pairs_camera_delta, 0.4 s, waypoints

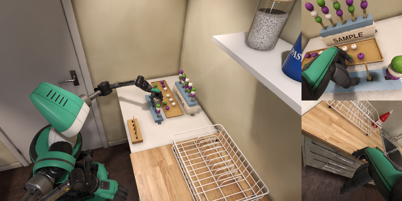R -176 425 863, 0 74 67, 100 -5 7, 96, tips 15 -12 123, 21 106 124, 4 106 125, -13 107 122, -28 104 102. L 52 13 1397, 16 89 42, -85 34 -40, 34, tips 15 -12 124, 15 -78 126, 6 -43 72, -10 -41 62, -22 -40 57. Base. Camera 988, 0 -74 -67

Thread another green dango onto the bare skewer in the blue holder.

R: position x=+0 y=+0 z=+0 | L: position x=+50 y=-30 z=+46 rotation rx=+0.7 ry=-13.2 rz=-13.1 grip=-2 thumb thumb_x=+0 thumb_y=-2 thumb_z=+0 index index_x=+0 index_y=-1 index_z=+0 middle middle_x=+0 middle_y=-1 middle_z=+2 ring ring_x=+0 ring_y=+1 ring_z=+3 little little_x=+1 little_y=+1 little_z=+3 | base forward=+0 left=+0 turn_left=+0.0
